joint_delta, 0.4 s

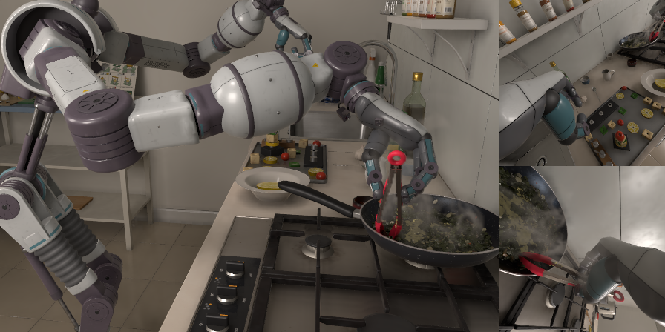R joints 74 68 -40 86 23 -89 18, 708 -770 189, -29 -60 -75, 89 -45 1, 23, tips 22 34 153, 30 77 154, 6 76 152. L joints 92 40 -46 102 76 -85 21, 739 103 295, -9 -14 -99, -82 57 -1, 7, tips 24 -38 133, 26 -78 135, 9 -54 93. Torso joints 489. Base. Camera 355 -1470 480, 14 94 -32, 99 -15 0

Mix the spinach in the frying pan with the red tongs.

R584397480325469564452485t500531490i499484494m501487494 L499501500501500501500501t500500500i500500500m500500500 B500500500
